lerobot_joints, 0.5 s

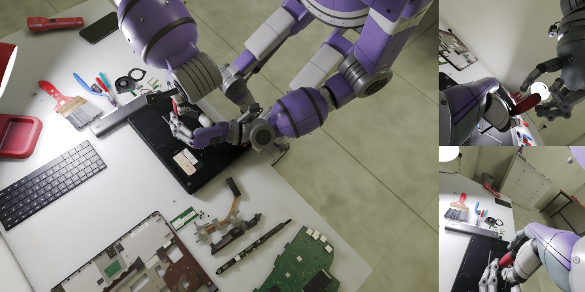R joints 116 7 -107 93 90 -105 -156, 409 -25 163, 3 2 -100, -41 -91 -3, 40, tips 15 19 124, 24 74 125, 7 75 125, -10 40 66. L joints 19 6 -17 88 133 -32 -49, 415 -26 106, 21 -98 -2, -98 -21 -5, 9, tips 16 -31 124, 21 -55 126, 4 -54 125, -9 -34 99. Torso joints 231. Base. Camera 655 340 788, -35 -30 -89, -76 65 8
{"right_j1.pos": 115.8, "right_j2.pos": 6.5, "right_j3.pos": -107.2, "right_j4.pos": 92.9, "right_j5.pos": 89.8, "right_j6.pos": -105.1, "right_j7.pos": -155.7, "right_grip.pos": 42, "right_thumb_x.pos": 15.2, "right_thumb_y.pos": 19.1, "right_thumb_z.pos": 124.1, "right_index_x.pos": 23.8, "right_index_y.pos": 74.1, "right_index_z.pos": 125.5, "right_middle_x.pos": 6.8, "right_middle_y.pos": 74.7, "right_middle_z.pos": 125.2, "right_ring_x.pos": -9.9, "right_ring_y.pos": 40.1, "right_ring_z.pos": 66.0, "left_j1.pos": 19.4, "left_j2.pos": 6.4, "left_j3.pos": -16.5, "left_j4.pos": 87.6, "left_j5.pos": 132.7, "left_j6.pos": -32.4, "left_j7.pos": -49.3, "left_grip.pos": 9, "left_thumb_x.pos": 16.1, "left_thumb_y.pos": -30.5, "left_thumb_z.pos": 124.0, "left_index_x.pos": 20.6, "left_index_y.pos": -54.8, "left_index_z.pos": 125.6, "left_middle_x.pos": 3.8, "left_middle_y.pos": -54.2, "left_middle_z.pos": 125.0, "left_ring_x.pos": -9.5, "left_ring_y.pos": -34.4, "left_ring_z.pos": 99.3, "t1.pos": 230.9, "forward.pos": 0.0, "left.pos": 0.0, "turn_left.pos": 0.0}

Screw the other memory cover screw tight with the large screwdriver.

{"right_j1.pos": 115.7, "right_j2.pos": 6.6, "right_j3.pos": -107.1, "right_j4.pos": 92.7, "right_j5.pos": 89.5, "right_j6.pos": -104.9, "right_j7.pos": -156.2, "right_grip.pos": 19, "right_thumb_x.pos": 15.2, "right_thumb_y.pos": 30.5, "right_thumb_z.pos": 124.1, "right_index_x.pos": 23.8, "right_index_y.pos": 61.5, "right_index_z.pos": 125.5, "right_middle_x.pos": 6.8, "right_middle_y.pos": 62.7, "right_middle_z.pos": 125.2, "right_ring_x.pos": -9.9, "right_ring_y.pos": 40.1, "right_ring_z.pos": 66.1, "left_j1.pos": 19.4, "left_j2.pos": 6.4, "left_j3.pos": -16.6, "left_j4.pos": 87.7, "left_j5.pos": 132.7, "left_j6.pos": -32.3, "left_j7.pos": -49.3, "left_grip.pos": 9, "left_thumb_x.pos": 16.0, "left_thumb_y.pos": -30.5, "left_thumb_z.pos": 124.0, "left_index_x.pos": 20.6, "left_index_y.pos": -54.7, "left_index_z.pos": 125.6, "left_middle_x.pos": 3.7, "left_middle_y.pos": -53.6, "left_middle_z.pos": 124.2, "left_ring_x.pos": -9.7, "left_ring_y.pos": -33.6, "left_ring_z.pos": 98.7, "t1.pos": 230.9, "forward.pos": 0.0, "left.pos": 0.2, "turn_left.pos": 0.0}
